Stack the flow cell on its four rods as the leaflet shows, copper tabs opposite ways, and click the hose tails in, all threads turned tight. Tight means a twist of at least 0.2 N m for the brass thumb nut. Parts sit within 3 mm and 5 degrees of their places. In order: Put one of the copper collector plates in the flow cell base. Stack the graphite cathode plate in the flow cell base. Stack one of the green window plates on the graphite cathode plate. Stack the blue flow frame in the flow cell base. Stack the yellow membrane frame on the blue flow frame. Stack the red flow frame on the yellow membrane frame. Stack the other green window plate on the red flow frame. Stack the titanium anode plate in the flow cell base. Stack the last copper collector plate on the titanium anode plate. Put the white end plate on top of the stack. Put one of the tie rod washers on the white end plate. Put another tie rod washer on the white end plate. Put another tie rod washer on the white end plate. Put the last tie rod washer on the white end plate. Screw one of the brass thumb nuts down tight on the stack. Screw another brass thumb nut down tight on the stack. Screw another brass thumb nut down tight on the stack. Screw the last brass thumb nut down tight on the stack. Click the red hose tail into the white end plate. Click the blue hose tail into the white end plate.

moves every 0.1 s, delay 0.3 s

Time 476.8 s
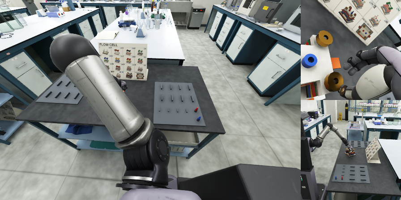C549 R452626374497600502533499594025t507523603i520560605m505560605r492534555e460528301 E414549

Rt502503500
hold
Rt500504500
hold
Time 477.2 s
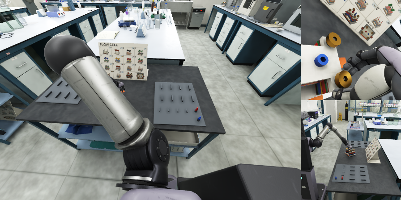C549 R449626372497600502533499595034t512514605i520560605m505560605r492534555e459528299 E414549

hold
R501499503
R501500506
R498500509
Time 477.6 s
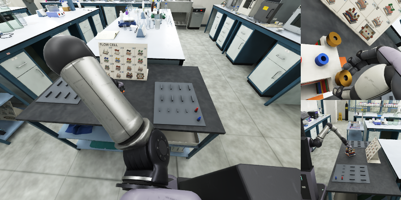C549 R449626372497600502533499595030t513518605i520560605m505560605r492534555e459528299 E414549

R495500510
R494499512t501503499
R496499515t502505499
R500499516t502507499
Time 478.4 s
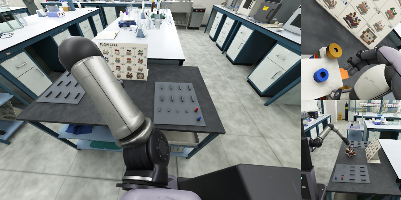C549 R447626378497600501533500595035t514512605i520560605m505560605r492534555e462530304 E414549

R518500490t495503499
R510499484e497494491
R503500482t497497500
R496499483t499495501
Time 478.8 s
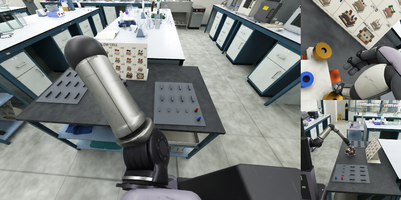C549 R452626380497600501533500594024t514524604i520560605m505560605r492534555e463530306 E414549

R492500485t500492502
R487500489t501490502
R484500494t503490502
R483499500t505492501
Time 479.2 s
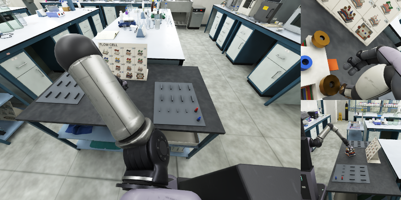C549 R453626375497600502533499595022t510526603i520560605m505560605r492534555e461529302 E414549

R485499506t507495501
R489499511t507499500
R494499514t506503500
R500499516t504505500
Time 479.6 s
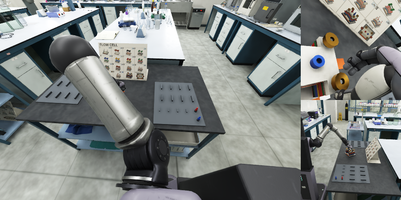C549 R449626374497600502532499595034t509513605i520560605m505560605r492534555e460529301 E414549

R506499515t502506500
R512499511t500507499
R517500506t497506499
R519500498t495506499
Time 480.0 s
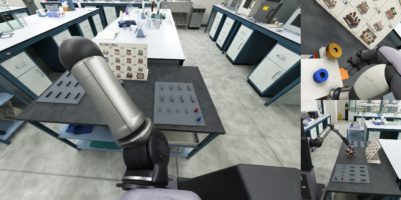C549 R447626378497600502533499595035t517513605i520560605m505560605r492534555e462530304 E414549

R519500491t493505499
R514500484t491502500
R507501480t489497501
R497500481t492494501
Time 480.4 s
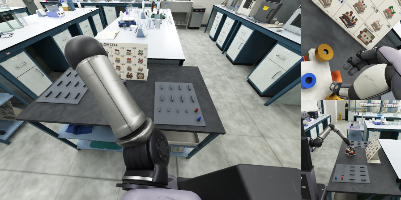C549 R452626380497600502533499594027t521521604i520560605m505560605r492534555e464530306 E414549

R491500484t495493501
R487500490t499492501
R486500493
R488499494t503495501
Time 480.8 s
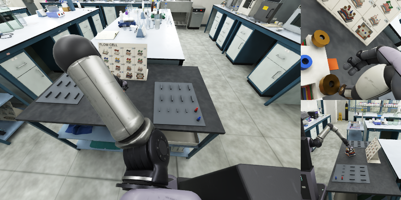C549 R453627375497600502533499594025t509523604i520560605m505560605r492534555e461529302 E414549

R491499492500502500500t506498500
R495499494499513498500t505500500e501501503
R498499495498524497500t504502500e502505509
R499499498498523498500t502502500
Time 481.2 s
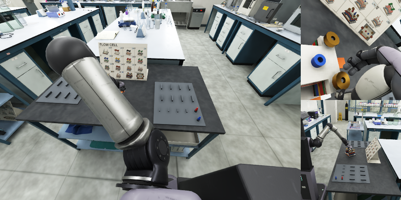C549 R449627373497600502533499595032t508515605i520560605m505560605r492534555e459529300 E414549

Rt501502500
hold
hold
hold
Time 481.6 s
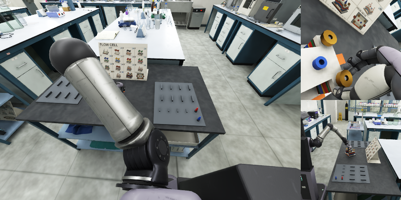C549 R448627372500600500552500585031t513517605i520560605m505560605r492534555e459530301 E414549

hold
R501499499
R501498499t500504500i500495500m500496500
Rt500505500m500495500
Rt500505500i500495500
Rt500505500i500494500m500495500
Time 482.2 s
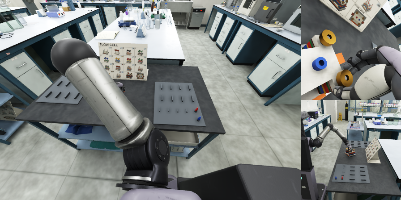C549 R448627371500600500554500584030t513517604i520560605m505560605r492534555e459530302 E414549

Rt500499500i499499500m500495500
Rt500501500i499498500m500499500
Rt501513497i498493498m500495498r500500499
Rt502524492i498488496m499491495r500500498
hold
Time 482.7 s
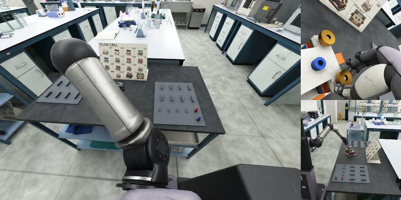C549 R449627372500600500554500584022t513521605i520556606m505554606r492534555e459530302 E414549

Rt502523492i499487496m499490496r500500498
Rr500500498
Ri498486495m500490496r500500498
Rr500500498
Rt502524491r500500498
Ri498486495m500490496r500500498
R500499499500504500500t503525490r500501498
R500499499500512500500i498485495r500501498
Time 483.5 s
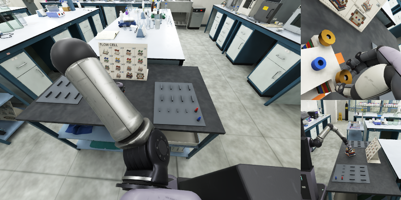C549 R449627371500600500554500584018t512523604i520555605m504553605r492534551e459530301 E414549

R500499499500519500500
R500499499500522500500
R501499498500524500500r500501499
R501499498500524500500
R501499498500524500500t507527489i498485495m500487494
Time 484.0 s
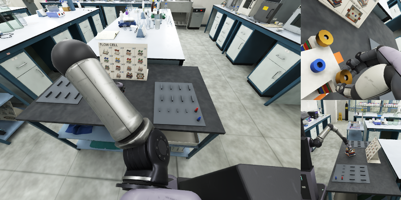C549 R449627372500600500563500578018t511524604i520554605m505553605r492535548e458531302 E414549

R501499498500524500500t508530487i498484494m500486493r500501499e498513510
R501499498500522500500
R501499499500517500500t509530487
R501499499500512500500t510530487
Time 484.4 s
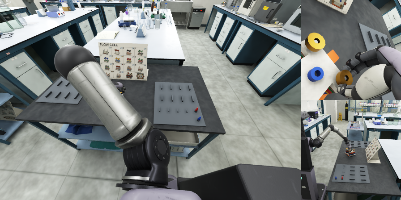C549 R449627371500600500581500558017t509524604i520553605m505553605r492536547e456535304 E414549

R501499499500509500500
R501499498500508500500
R500499499500508500500t512530487m498485493
R500499499500509500500
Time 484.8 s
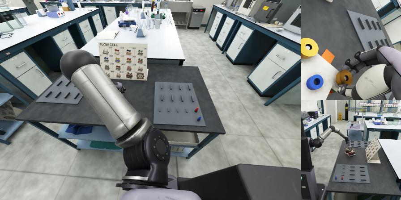C549 R449627371500600500592500540016t508524604i522552605m506554605r492536547e456538306 E414549

R501499499500509500500
R501499499500508500500
R501498499500508500500t513531487i496484494
R501499499500508500500
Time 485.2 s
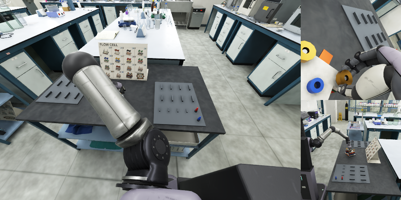C549 R449627371500600500595500531016t508524604i522553605m505553605r492536547e455540307 E414549

R501499499500509500500
R501499499501509500500
R501499499501509500500
R501499499500508500500t513531486i496483493m500487494
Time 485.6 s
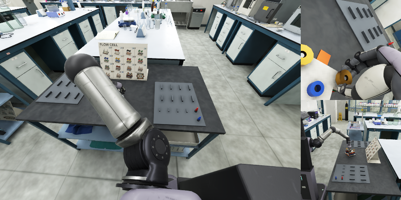C549 R449627371500600500597500522017t510524604i522553605m505553605r492536547e455542309 E414549

R501499499500508500500
R501499500500508500500
R501499500500509500500
R501499500500512500500
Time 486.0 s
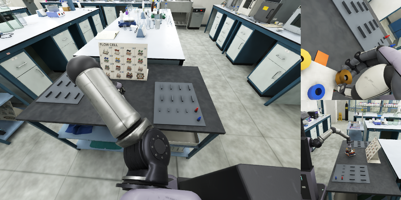C549 R449627371500600500599500513017t510524604i522553605m505553605r492536547e455544310 E414549

R501499500500517501500
R501499499500498500500t514531486
hold
hold
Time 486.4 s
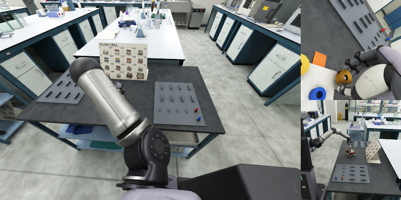C549 R449627371500600500600500503017t510524604i522553605m505553605r492536547e455546311 E414549

hold
hold
R501499500500504500500i495482492
R500499500500508500500
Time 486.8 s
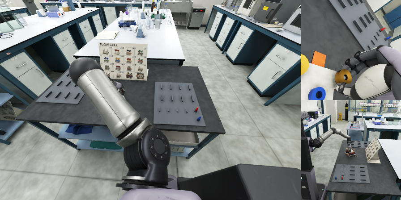C549 R449627371500600500600500505017t513523604i522553605m505552605r492536547e454546311 E414549

R501499500500510500500
R501499500500511500500
R501499500501511500500
R501499500501511500500
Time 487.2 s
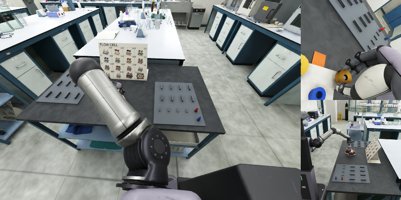C549 R449627371500600500600500502017t513523605i520554605m505552605r492536547e454546311 E414549

R501499500500511500500
R501499500500511500500
R501499500500508500500
hold
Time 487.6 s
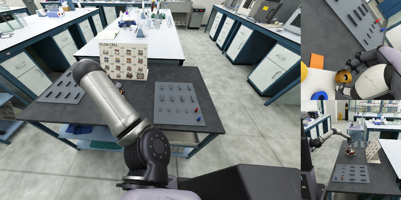C549 R449627371500600500600500490017t513523605i520554605m505552605r492536547e455548312 E414549

hold
hold
R501499500500505500500
R501499500500508500500
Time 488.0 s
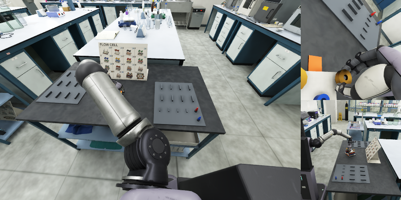C549 R448627371500600500598500482017t512523605i520554605m505552605r492536547e455550314 E414549

R501499500500510500500
R501499500500511500500
R501499500501511500500
R501499500501511500500
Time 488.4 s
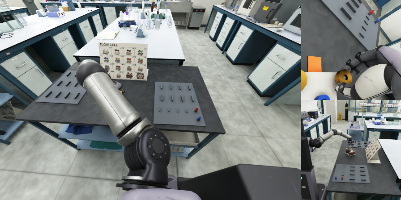C549 R448627371500600500598500478017t512523605i520554605m505552605r492536547e455551314 E414549

hold
R501499500500505500500
Rt513532485i497482493
hold
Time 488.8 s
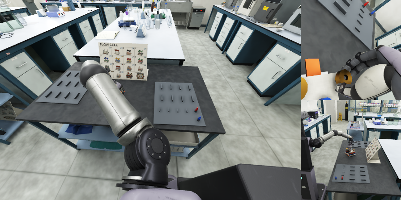C549 R448627371500600500595500467017t512523604i520554605m505553605r492536547e456553316 E414549

hold
R501499499500504500500
R501499499500508500500
R501499500500510500500
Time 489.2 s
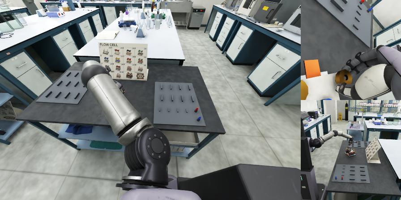C549 R448627371500600500593500464017t512524604i519554605m505553605r492536547e456554316 E414549

R501499500500511500500
R501499500500511500500
R501499500500511500500
R501499499500509500500
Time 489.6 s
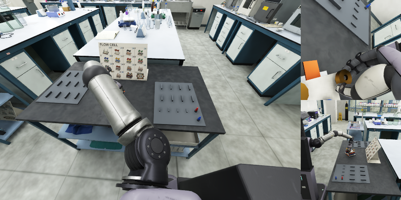C549 R448627371500600500591500459017t511524604i519554605m505553605r492536547e456556317 E414549

hold
hold
hold
Rt512525490i499486495m499490495
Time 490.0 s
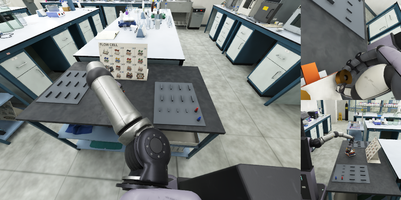C549 R448627371500600500586499449017t511524604i519554605m505553605r492536547e457558319 E414549

Rt504509498i499495499m500497499
Rt500499500i500501500m500501500
Rt500498500i499502500m501502500
Rt501497500i499504500m500503500
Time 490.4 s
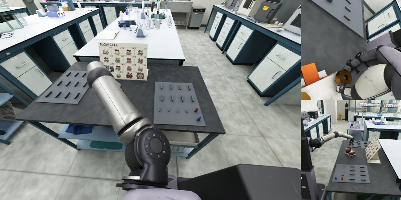C549 R448627371501600500585499448017t511524604i520554605m505553605r492536547e458558319 E414549

Rt501496500i499504500m500504500
R501499499t502497500i500504500m500505500r500499504
Ri501502500m500503500r500497505
Rt502500500i501500500r500498506
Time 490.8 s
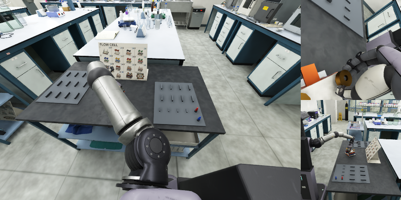C549 R448627371501600500585499447024t510520604i519557606m505556605r492536547e458558319 E414549

Rt501501500r500499505
Rr500500504
hold
hold
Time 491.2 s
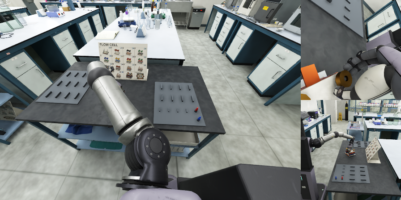C549 R448627371501600500585499447029t512518604i520559606m505559605r492534552e458558319 E414549

R500499499501482501500t500499500i500502500m500501500
R500499499501463501500e492471483
R500498498501449500500
R500498498501445500500m500501500
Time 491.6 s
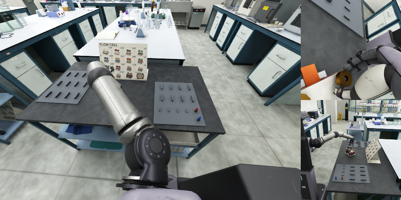C549 R448627371500600500585499448028t512519604i520559606m505559605r492534555e458558319 E414549

R500498499500444499500
R500498499500447499500
R501498499500462500500
R500499498500479500500
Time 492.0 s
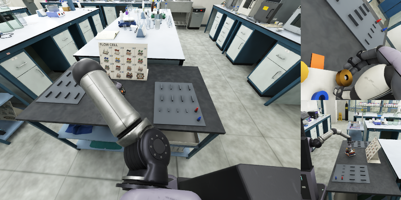C549 R448627371499600501600501500030t512518604i520561606m505560605r492534555e455548312 E414549

hold
hold
hold
hold
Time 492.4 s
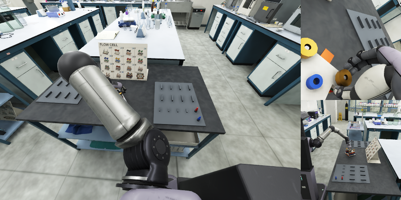C549 R448626371500600500591500541030t512518604i520561606m505561605r492534555e454539306 E414549

R501498499
Rt500505500i500495500m500496500e503499503
R501499500i500494500m500495500
Rt500505500i500494500
Rt500505500i500494500m500495500
Rt501500500i500499500m500495500
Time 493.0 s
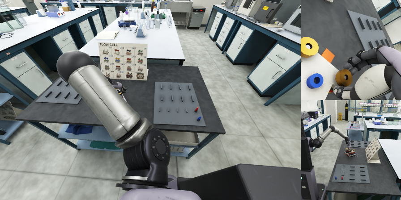C549 R448626371500600500591500541029t512518604i520560606m505560605r492534555e454538305 E414549

Rm500495500
Rt501507498i499494498m500498499
R500499499t502520494i499488497m500494497r500500498
Rt502525492i498486496m500491496
Rt502523492i498487496m500491496r500500497
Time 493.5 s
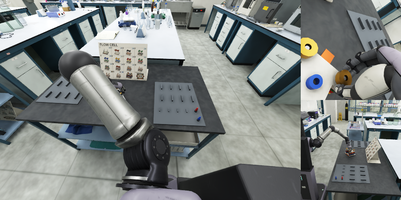C549 R449627371500600500591500541019t512522604i520554606m505554605r492534555e455538306 E414549

Rt503523492i498486495m500491496
Rm499490496r500500498
Rt503524491r500500498
Rt503527489i497484494m499489495r500500498
Rt504530487i497483493m500488494r500500498
Rr500500498
Rt504530487i497482493r500501498
R500499500500503500500r500501498
R500499500500509500500
